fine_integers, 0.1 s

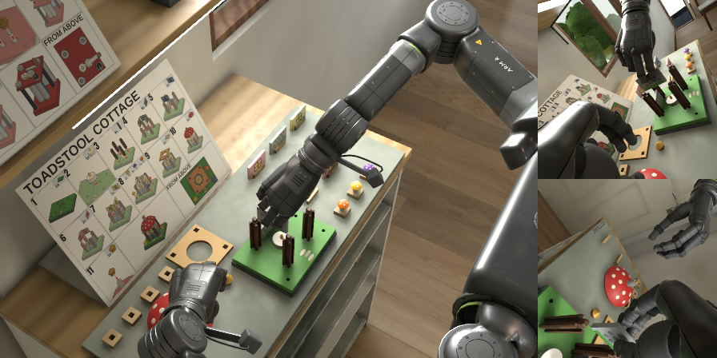R 441 42 1026, 42 0 -91, 0 100 0, 2, tips 15 38 124, 24 55 126, 7 55 125, -10 42 58, -21 41 52. L 428 254 1042, 13 -28 -95, -40 86 -31, 30, tips 14 -24 124, 24 -69 125, 6 -69 125, -10 -40 66, -21 -39 59. Base. Camera 41 686 2014, 35 -55 -76, -84 -54 0
44136,4178,102619,50,27060,16,200,1531,3776,12445,2443,5453,12561,683,5497,12543,-966,4191,5756,-2145,4088,5236,42826,25355,104212,-6558,29646,-4760,3015,1441,-2411,12444,2413,-6938,12502,587,-6915,12480,-976,-4009,6587,-2150,-3935,5939,0,0,0

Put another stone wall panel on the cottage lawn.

44201,4143,102513,63,27065,16,0,1717,4571,12149,2321,4975,12391,611,5160,12402,-973,4206,5732,-2076,4003,5293,42812,25345,104220,-6558,29646,-4759,2988,1454,-2405,12445,2408,-6859,12501,585,-6921,12477,-980,-4005,6578,-2090,-3948,5889,7,-1,-1
